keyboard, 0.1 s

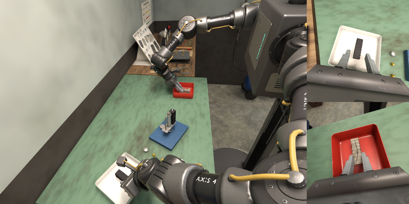R 145 616 902, 63 77 -13, -21 0 -98, 23. L -129 576 293, -52 76 38, 59 0 80, 45. Camera 640, -4 62 79, 100 7 0

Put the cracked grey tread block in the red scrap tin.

R> z13
